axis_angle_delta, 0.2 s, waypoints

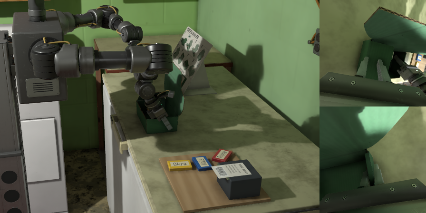R 560 -97 27, 51 -2 -86, -2 -100 1, 9. L 539 114 106, 30 -42 -86, -1 -90 44, 26. Base. Camera 44 -1754 870, 25 88 -40, 96 -27 1

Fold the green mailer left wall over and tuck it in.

right position: 0.0 0.1 -0.2; rotation: 0.47 -0.85 0.26 0.8; gripper: 0.8
left position: 0.1 -0.4 -0.6; rotation: 0.99 -0.13 0.04 19.1; gripper: 6.2
base: 0.0 0.0 0.1
